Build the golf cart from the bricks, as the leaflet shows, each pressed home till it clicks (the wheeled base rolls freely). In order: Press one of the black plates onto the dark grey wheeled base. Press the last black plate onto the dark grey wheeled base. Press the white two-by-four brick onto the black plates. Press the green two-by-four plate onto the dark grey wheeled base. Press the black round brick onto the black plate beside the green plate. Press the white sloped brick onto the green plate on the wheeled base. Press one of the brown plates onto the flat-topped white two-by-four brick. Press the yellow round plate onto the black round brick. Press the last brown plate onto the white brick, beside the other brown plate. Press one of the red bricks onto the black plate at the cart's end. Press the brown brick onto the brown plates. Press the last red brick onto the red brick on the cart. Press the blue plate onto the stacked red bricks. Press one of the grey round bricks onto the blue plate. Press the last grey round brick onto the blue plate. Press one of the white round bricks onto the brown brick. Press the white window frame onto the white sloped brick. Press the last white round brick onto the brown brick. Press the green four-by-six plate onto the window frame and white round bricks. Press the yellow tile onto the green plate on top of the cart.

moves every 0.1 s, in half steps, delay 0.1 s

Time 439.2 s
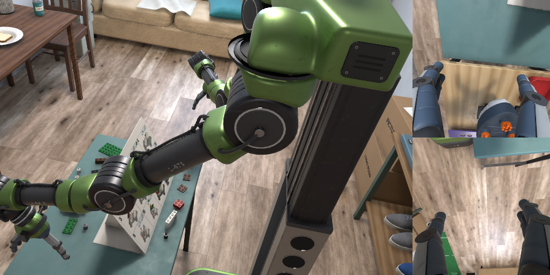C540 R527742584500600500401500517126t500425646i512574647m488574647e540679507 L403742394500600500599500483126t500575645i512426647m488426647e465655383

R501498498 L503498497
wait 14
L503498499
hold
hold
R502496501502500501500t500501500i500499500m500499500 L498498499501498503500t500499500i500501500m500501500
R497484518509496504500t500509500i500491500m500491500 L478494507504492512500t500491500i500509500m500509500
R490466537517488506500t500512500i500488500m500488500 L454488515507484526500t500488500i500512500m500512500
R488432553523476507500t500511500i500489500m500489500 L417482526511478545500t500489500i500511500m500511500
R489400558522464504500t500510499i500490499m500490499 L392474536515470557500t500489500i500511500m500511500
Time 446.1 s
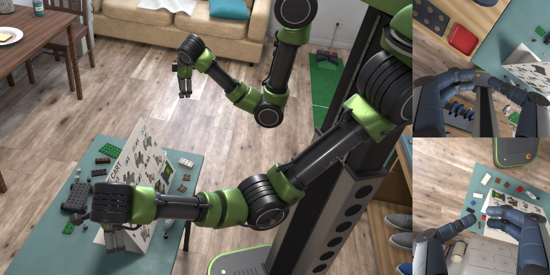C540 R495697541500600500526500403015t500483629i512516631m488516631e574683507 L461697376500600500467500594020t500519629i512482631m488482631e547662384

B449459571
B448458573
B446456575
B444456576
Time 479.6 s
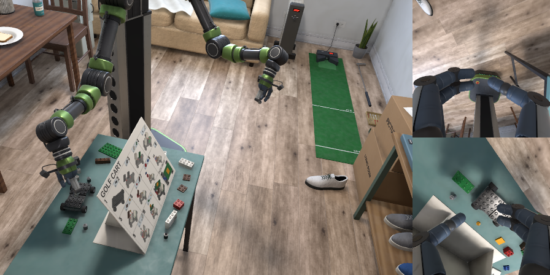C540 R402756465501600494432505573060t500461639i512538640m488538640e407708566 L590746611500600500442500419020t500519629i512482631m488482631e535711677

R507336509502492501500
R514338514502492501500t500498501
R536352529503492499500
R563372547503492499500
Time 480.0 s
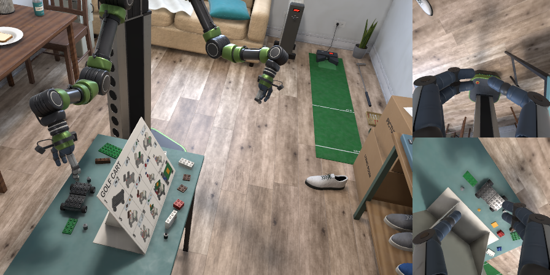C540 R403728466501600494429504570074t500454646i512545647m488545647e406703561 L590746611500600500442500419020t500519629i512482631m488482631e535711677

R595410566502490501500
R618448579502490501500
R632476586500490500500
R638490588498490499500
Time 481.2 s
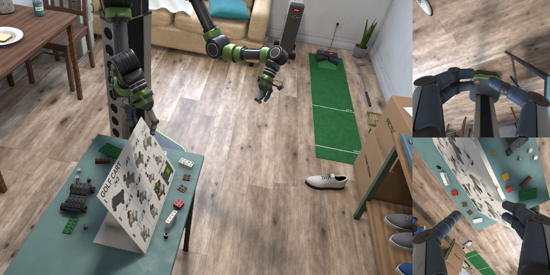C540 R465710504502600493418505558074t500454646i512545647m488545647e433716578 L590746611500600500442500419020t500519629i512482631m488482631e535711677

R633500595503490499500
R631504595503490499500
R624520596504486500500
R613544592506484500500
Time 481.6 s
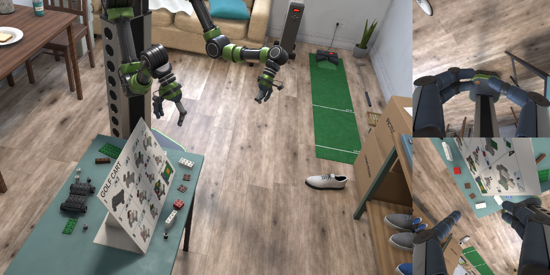C540 R488710520502600494415505553074t500454646i512545647m488545647e443718585 L590746611500600500442500419020t500519629i512482631m488482631e535711677

R586582578506484502500
R556616560506486502500
R526642538506490502500
R507654522
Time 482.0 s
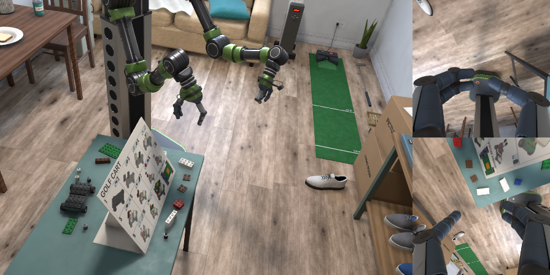C540 R504722534501600497411502545074t500454646i512545647m488545647e446722595 L590746611500600500442500419020t500519629i512482631m488482631e535711677

R496658509502498501500
R495660507
R496654505500500500500
R498644506500498500500
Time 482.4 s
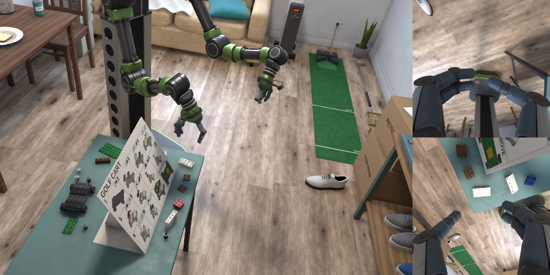C540 R505749536500600500410500543074t500454646i512545647m488545647e438727605 L590746611500600500442500419020t500519629i512482631m488482631e535711677

R499620504
R497592503
R497558501
R497530501
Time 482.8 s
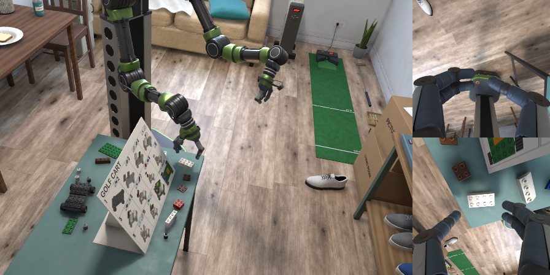C540 R505771537499600500409499542074t500454646i512545647m488545647e434729609 L590746611500600500442500419020t500519629i512482631m488482631e535711677

hold
R499504502
hold
hold
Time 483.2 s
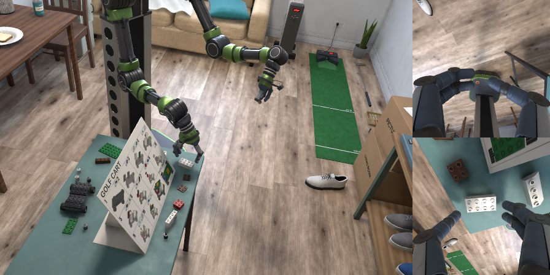C540 R505775537500600500409500542074t500454646i512545647m488545647e434729610 L590746611500600500442500419020t500519629i512482631m488482631e535711677

hold
hold
hold
R498498499
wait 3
R497502497
R494508493
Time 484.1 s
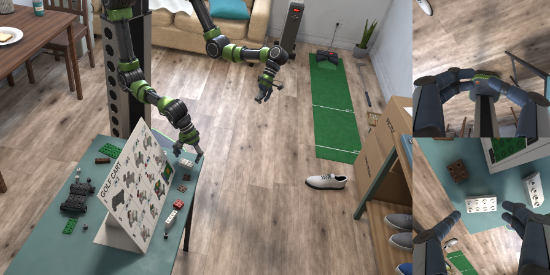C540 R505776537500600500409500542074t500454646i512545647m488545647e434729610 L590746611500600500442500419020t500519629i512482631m488482631e535711677

R494516493
R497526497
R498532499
R499536502
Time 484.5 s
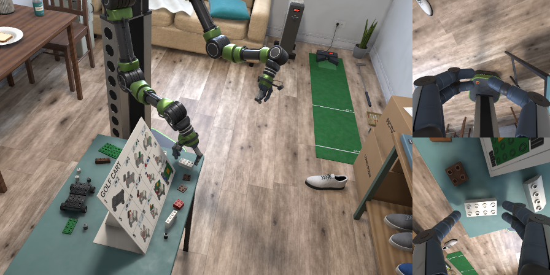C540 R504777536500600500409500542074t500454646i512545647m488545647e434729610 L590746611500600500442500419020t500519629i512482631m488482631e535711677

R499530502
R499522502
hold
hold
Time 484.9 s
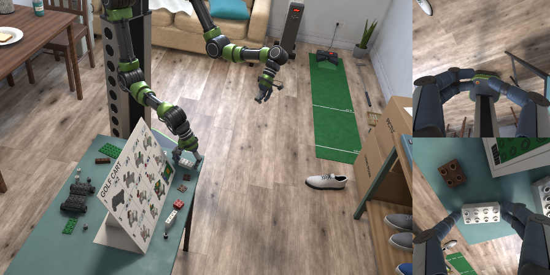C540 R505783535500600500409500542074t500454646i512545647m488545647e434729610 L590746611500600500442500419020t500519629i512482631m488482631e535711677

hold
Rt500504496i500496495m500496495
Rt500505494i500495494m500495494
Rt500506493i500495493m500495493
Rt500505493i500495493m500495493
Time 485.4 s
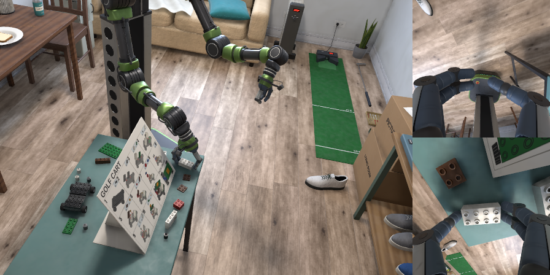C540 R505784535500600500409500542066t500457643i512541643m488541643e434729610 L590746611500600500442500419020t500519629i512482631m488482631e535711677

Rt500505493i500495493m500495493
Rt500501500i500499500m500499500
Rt500512500i500493502m500493502
Rt500522496i500485500m500485500
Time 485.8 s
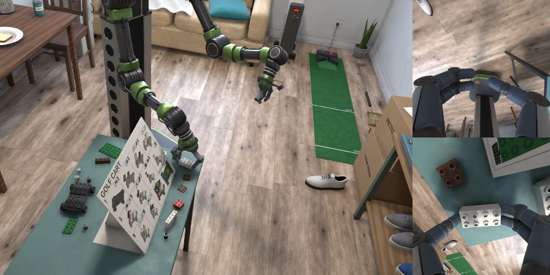C540 R505784535500600500409500542060t500460636i512538636m488538636e434729610 L590746611500600500442500419020t500519629i512482631m488482631e535711677

Rt500530490i500477495m500477495
Rt500528490
Rt500527490i500477493m500477493
hold
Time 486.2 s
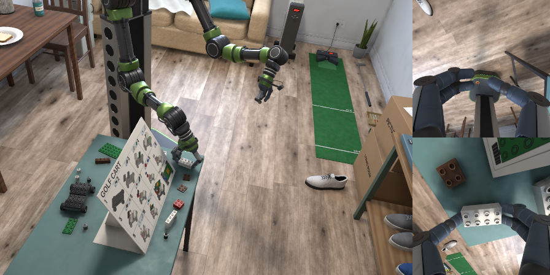C540 R505784535500600500409500542057t500464637i512538639m488538639e434729610 L590746611500600500442500419020t500519629i512482631m488482631e535711677

hold
R499472502
R499440502
R500396504501498498500
R500366506503496499500
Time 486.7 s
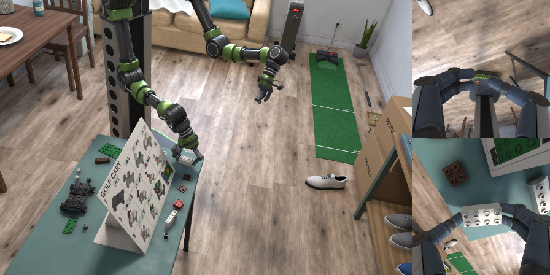C540 R505779536500600500409500542057t500464637i512538639m488538639e434729610 L590746611500600500442500419020t500519629i512482631m488482631e535711677

R502346507503494499500
R504340506503492499500
R505338504501492498500
R509336499497492497500
